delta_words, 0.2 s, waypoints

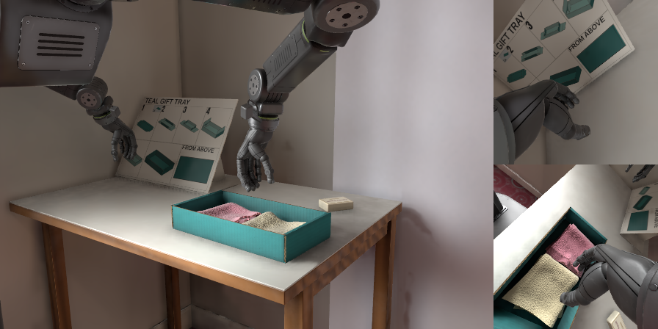R 24 226 909, 29 91 -29, -65 41 64, 51, tips 12 8 105, 18 71 105, 3 71 106, -11 72 102, -23 74 92. L -356 229 1248, -4 100 -7, -50 -9 -86, 43, tips 12 -12 105, 18 -67 105, 3 -68 105, -11 -68 102, -24 -69 92. Base. Camera 1082, 0 20 98, 100 1 0

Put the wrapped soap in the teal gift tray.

R right 5 up 1 away 4 tipaway 1 open 1t500500500i500501500m500501500r500501500l500500500 L right 0 open 1t500500500i500500500m500500500r500500500l500500500 B500500500
